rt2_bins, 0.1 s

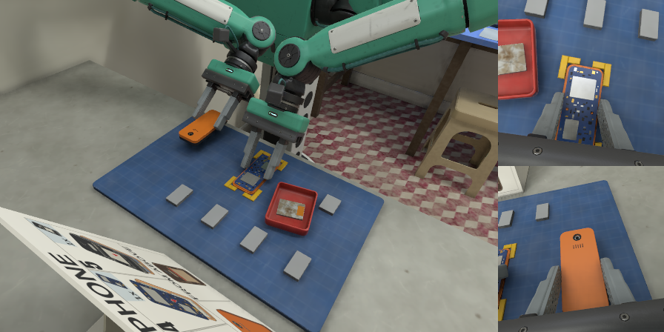R 458 125 54, 81 4 -58, 5 -100 -1, 47. L 487 276 26, 54 3 -84, 6 -100 0, 41. Camera 895 525 468, -61 -40 -68, -59 80 6

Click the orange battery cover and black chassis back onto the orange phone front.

0 128 128 128 128 128 128 168 128 128 128 128 128 128 127
